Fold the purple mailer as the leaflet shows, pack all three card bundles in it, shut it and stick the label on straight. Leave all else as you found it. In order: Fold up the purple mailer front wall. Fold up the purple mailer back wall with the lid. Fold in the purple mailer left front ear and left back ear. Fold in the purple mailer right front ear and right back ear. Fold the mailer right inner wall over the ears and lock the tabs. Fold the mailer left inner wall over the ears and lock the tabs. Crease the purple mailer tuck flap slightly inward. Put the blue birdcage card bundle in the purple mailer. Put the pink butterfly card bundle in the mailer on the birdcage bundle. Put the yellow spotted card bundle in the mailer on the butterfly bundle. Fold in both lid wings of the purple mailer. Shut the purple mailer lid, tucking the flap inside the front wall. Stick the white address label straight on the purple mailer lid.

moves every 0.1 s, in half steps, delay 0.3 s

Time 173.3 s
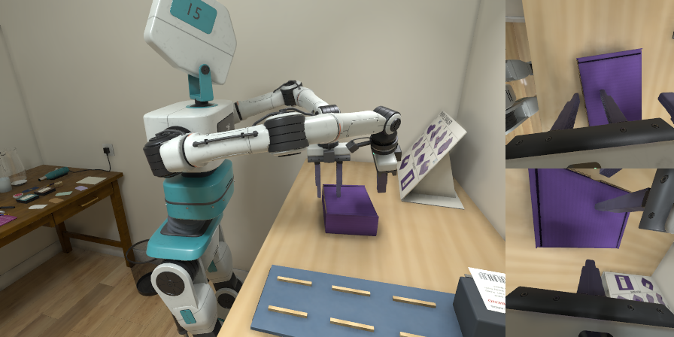C520 R598601456522591536514460591000e516538394 L560609467506600499598494483051e539533540

R514478465529516486500e462520439 L498484499
R512480466529518488500e462526444 L501466498499502502494
R510482465529520488500e463526448 L510458496
R510482465527520487500e464524455 L520464489497500501485
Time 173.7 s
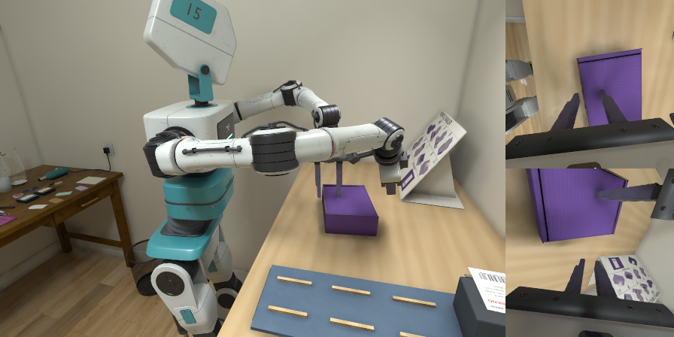C520 R602595448539574554516437576024e509542378 L560609467506600499598494483051e538533540

R511484463526522489500 L529472482496500500500
R511484463526524489500 L537476478494500500490
R509484463526524489500 L539478477494500500500
R507486462523524490500 L540478475494500500491
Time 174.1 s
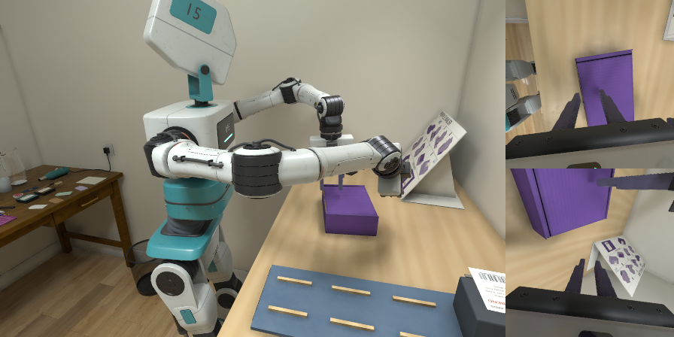C520 R604591440554557562519420558024e500547366 L562602465505600498598495482037e538530539

R508488460523526492500 L540478475492500499500
R506490459522528494500 L539480477492500499491
R504492458520528493500 L539480477494500498500
R503492460520528493500 L540478475494500498493
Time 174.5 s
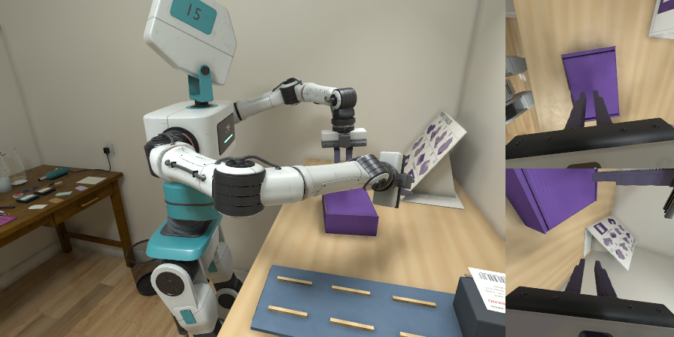C520 R606587432569540560521410537024e493551359 L570596460505600493598494482018e538531534

R501494455517530494500 L538480476494500500500
R501494451517532496500 L534482481494500500500
R500498446513534499500e499454513 L520490489
R500502446511536500500e501474509
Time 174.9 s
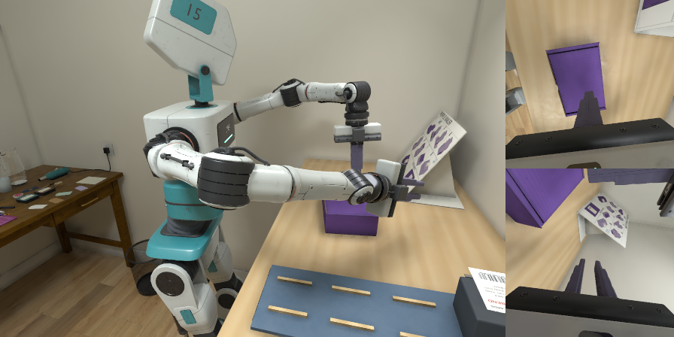C520 R607585424581529550522404520024e488543357 L578592456505599489598493483000e537532527

R498504447509536499500e501482507
R493508448508536501500e502488505 L502500501
R491508447507536503500e502492505
R491512447504536506500e506496507
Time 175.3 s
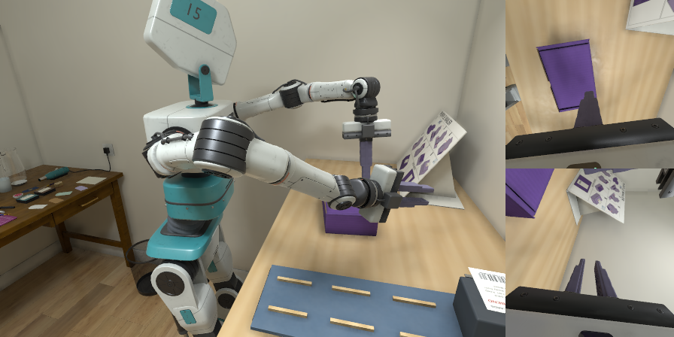C520 R607584411593521529522402501024e488532359 L584589452505599485598493483000e537532523

R489512448501536507500e507500505
R486514449500536506500e507504503
R484516448497536507500e512506507
R484518450496536509500e516508509
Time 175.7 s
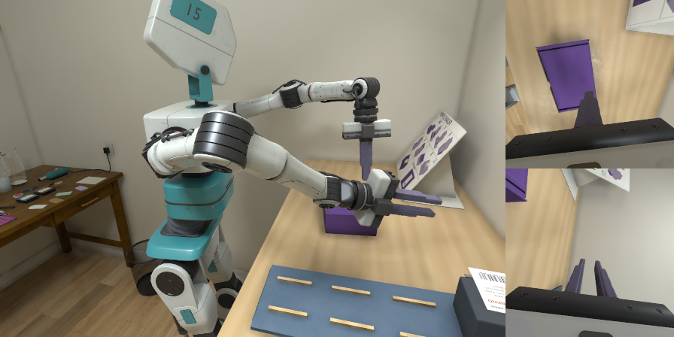C520 R605586400597522503522403490024e489531360 L584589452505599485598492483000e537532523

R482518454495534511500e518512509
R479518455493534512500e518514509
R481518458493532512500e520518510
R483516463494528510500e520522510
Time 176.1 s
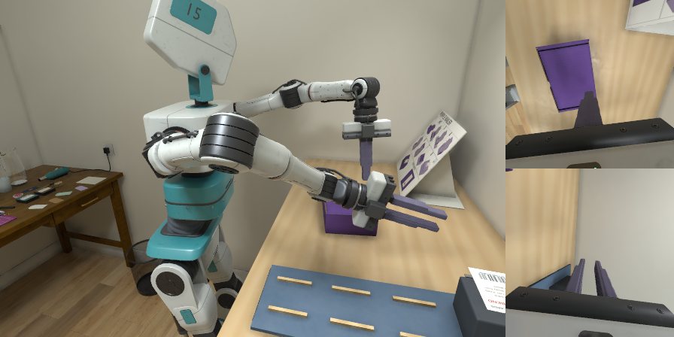C520 R602589388593528477525404485024e491532361 L584589452505599485598492483000e537532523

R490508477496518505500
hold
R500500500
hold
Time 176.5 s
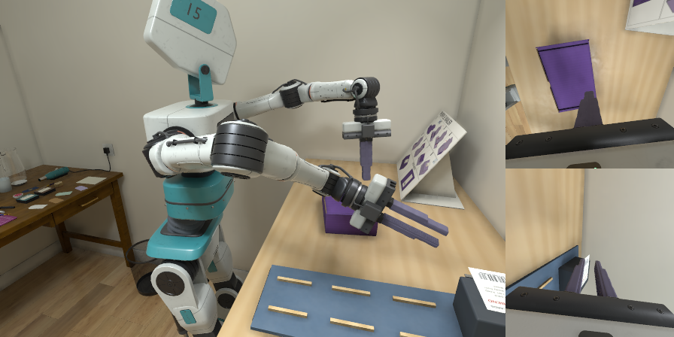C520 R598593379582534454529406483024e495536363 L584589452505599485598492483000e537532523

hold
hold
R510514491494500489500e509532499
R519530484486500477500e516568498
R524540479483500472500e517588500
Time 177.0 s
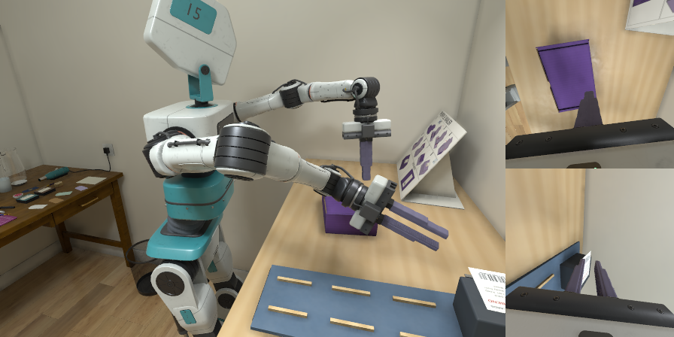C520 R597594378581534452529406483024e495536364 L584589452505599485598492483000e537532523

R525536480482498469500e516588504
R525528480486498475500e508570507
R528518479491500485500e507548509
R531508478496500494500e509520510
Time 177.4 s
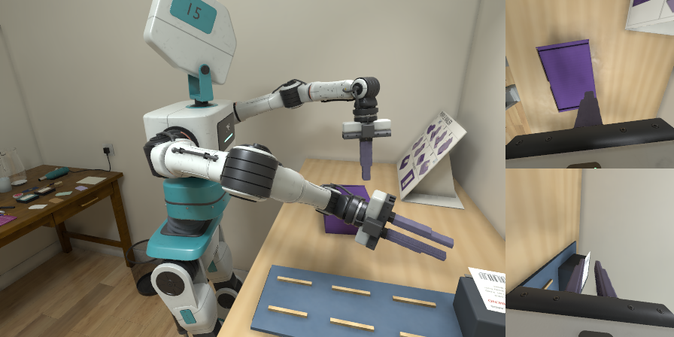C520 R601599375584518449516402491024e498549364 L584589452505599485598492483000e537532523

R531504476
R531500478
R525500480
R515502489500500500500
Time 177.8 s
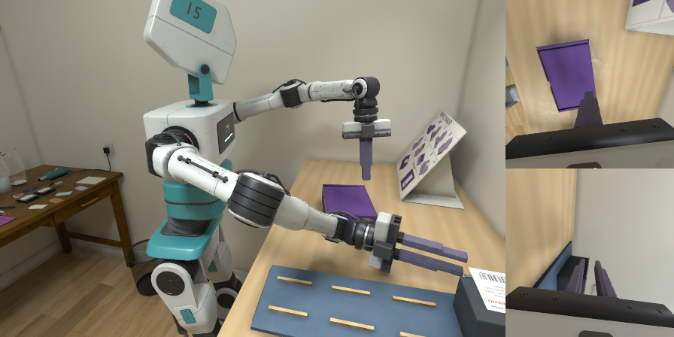C520 R607604370586504449503400498024e500560366 L584589452505599485598492483000e537532523

hold
R500500500
R498500499500500500476
hold
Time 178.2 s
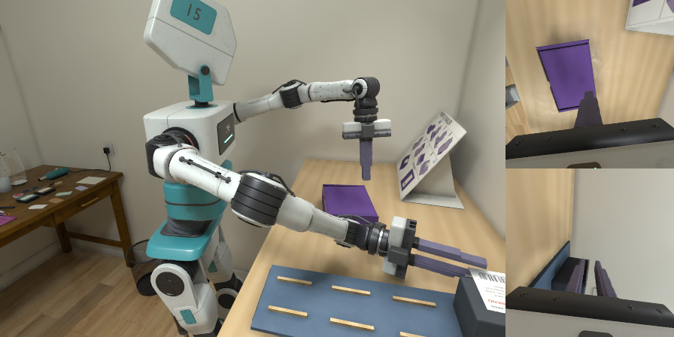C520 R613604366586503449503400498024e502560367 L584589452505599485598492483000e537532523

R500500500
hold
hold
hold
R506494513507500494500
